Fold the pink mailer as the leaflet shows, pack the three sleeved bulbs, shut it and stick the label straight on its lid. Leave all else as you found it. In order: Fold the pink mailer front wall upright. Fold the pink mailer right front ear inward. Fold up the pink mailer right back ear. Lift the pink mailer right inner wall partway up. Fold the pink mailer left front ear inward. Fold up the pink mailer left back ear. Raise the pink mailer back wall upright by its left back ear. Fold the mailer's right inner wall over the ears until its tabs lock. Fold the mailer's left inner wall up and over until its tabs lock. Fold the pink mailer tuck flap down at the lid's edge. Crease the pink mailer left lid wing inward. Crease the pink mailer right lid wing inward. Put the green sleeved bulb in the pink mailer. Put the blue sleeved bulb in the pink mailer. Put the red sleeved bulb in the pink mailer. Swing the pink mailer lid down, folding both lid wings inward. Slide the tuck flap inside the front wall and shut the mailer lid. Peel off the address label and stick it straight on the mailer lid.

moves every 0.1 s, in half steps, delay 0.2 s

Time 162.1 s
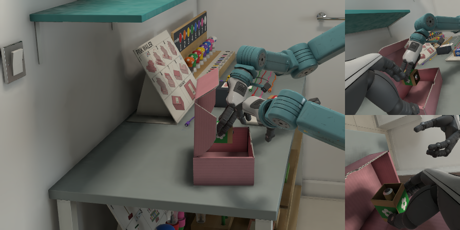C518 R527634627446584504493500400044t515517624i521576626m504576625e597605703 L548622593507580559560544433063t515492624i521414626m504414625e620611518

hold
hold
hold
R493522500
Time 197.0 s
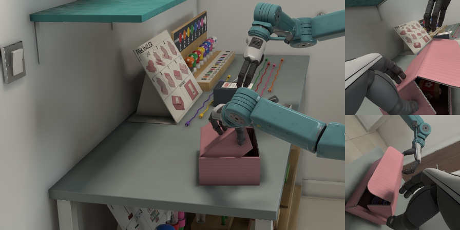C518 R551612663467594509470499405055t515512624i521581625m504582625e607590740 L534633610520586548560528425052t515487624i521420625m504421625e598613535

R538526439517484527500
R540530435515484528500
R540532432514484530500
R540532432514484530500
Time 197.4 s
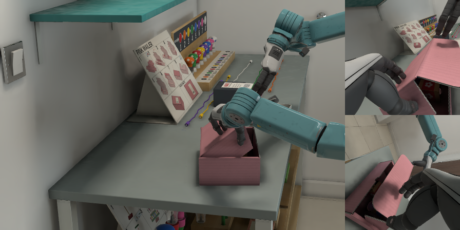C518 R558617651447583516481506402055t515512624i521581625m504582625e604593734 L534633610520586548560528425052t515487624i521420625m504421625e598613535

R540532432514484530500
R540530435515484528500
R534526441514486527500
R528522453511488522500
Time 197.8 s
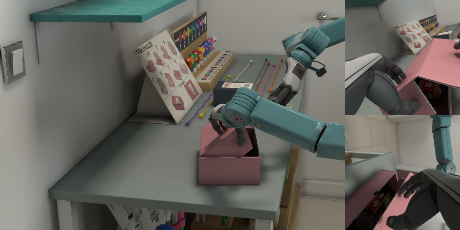C518 R566623637429568517490513401055t515512624i521581625m504582625e600600723 L534633610520586548560528425052t515487624i521420625m504421625e598613535

R516514474505492514500
hold
R500502500500500500500
hold
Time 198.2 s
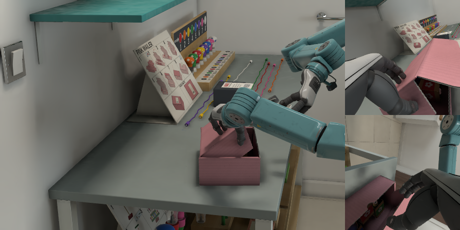C518 R570626631421559515494517402055t515512624i521582625m504582625e600604717 L534633610520586548560528425052t515487624i521420625m504421625e598613535

R497500500500500500500
R487504499502498513500e501498504
R477510499501496526500e506504508
R471514501501496526500e508508511
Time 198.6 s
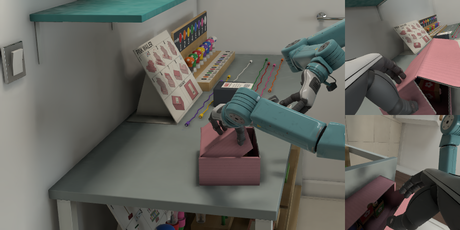C518 R568626631419556515494518402055t515512624i521582625m504582625e600603717 L534633610520586548560528425052t515487624i521420625m504421625e598613535

R470518502501498522500e511510512
R468526503501498522500
R469534505502496520500m500501500
R469536505503496518500
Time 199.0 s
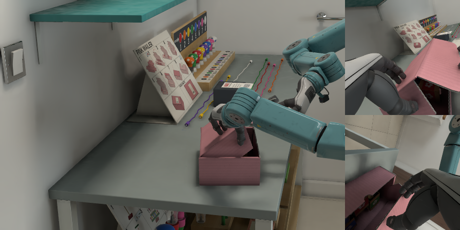C518 R562629631410540514493517402054t515512624i521582625m504581625e602606719 L534633610520586548560528425052t515487624i521420625m504420625e598613535

R465530503500498514500
R462522502500498510500
R463514504 L501504502
R478512503500500500500m499502501 L504510499496502498500
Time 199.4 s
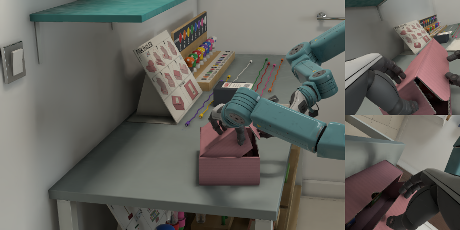C518 R555635631405530512493517402054t515512624i522582625m504581625e605608720 L534632610520586548560528425052t515487624i521419625m504420625e598613535

R493512500 L506516498494502495500
R500512500m499503501 L509520499490502493500m500501500
R503510500 L512522499489500491500t500501500i500499500m500499500
R503510500m499502501 L510522500487500489500
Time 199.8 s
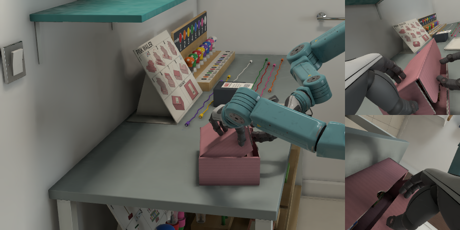C518 R553638631405530511494517402055t515512624i521582625m504582625e605609720 L535634610522586545560524424053t515487624i521419625m504419625e597613535

R503508500 L510520500486500488500m499499501
R503504500 L508520501484502487500
R503500500 L508520501484502487500
Rm500500501 L506518501
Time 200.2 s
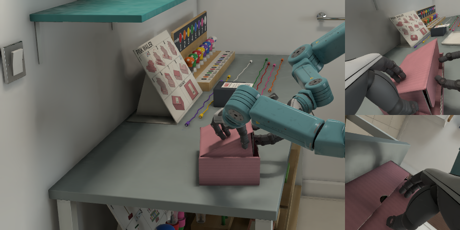C518 R555640631405530511494518402056t515512624i521582625m504583625e606611720 L536636610528588538561514422055t515488624i521418625m505416625e596611535

R496498501 Lm499503501
Lm499504501
Lm499505501
R496498501 L503512500497500495500
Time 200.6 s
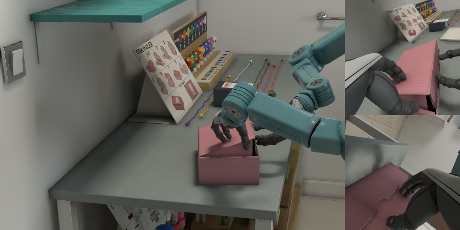C518 R555640631405530511494518402055t515512624i521582625m505582626e607611721 L537637610530589535561510422056t515488624i521418625m504415625e595611536

R505492504500502497500 L503512500495498493500m500506501
R516486506500500493500m499500500 L503510500491498491500m500506501
R523486505499498491500 L502506499490496493500m500506500
R523488508497498492500e496490512 L502504499490496493500
R512484521492506489500e501488522 L503510500486498488500
